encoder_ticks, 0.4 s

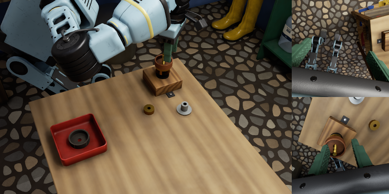R joints -31 108 85 113 -74 106 -117, 431 -378 154, 0 -1 -100, -34 -94 1, 44. L joints 154 -1 -83 76 -60 102 -98, 425 -76 263, 0 0 -100, 0 -100 0, 110. Torso joints 322. Camera 379 -1176 782, -2 70 -72, 100 4 2
1698,3281,3019,3335,1205,3252,717,44,3802,2034,1098,2911,1363,3210,936,110,322

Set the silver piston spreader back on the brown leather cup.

1633,3257,2970,3206,1111,3186,545,44,3802,2034,1098,2912,1363,3209,936,110,322
